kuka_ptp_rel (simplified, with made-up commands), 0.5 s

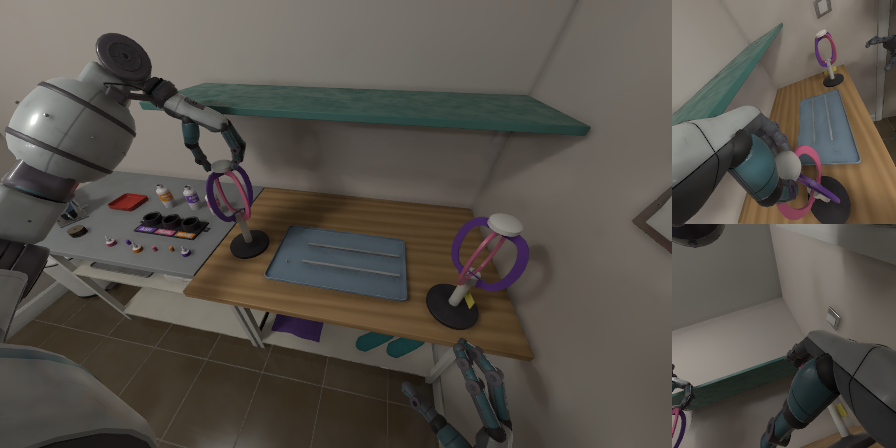R joints -10 20 -11 128 -2 38 54, 404 -78 125, 61 79 8, 39 -39 83, 119, tips 21 -14 152, 30 130 154, 6 130 154. L joints 54 68 7 97 98 -97 -35, 606 550 320, -1 -2 -100, -63 77 -1, 46, tips 21 -22 153, 34 -89 154, 9 -88 154. Torso joints 435. Base. Head 24 41. Camera 214 35 597, 69 31 -66, 41 -91 0

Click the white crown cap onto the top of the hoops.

L: PTP_REL {A1 0.40, A2 0.09, A3 -0.22, A4 -0.06, A5 0.11, A6 -0.15, A7 0.14}
L: GRIP(31.2)
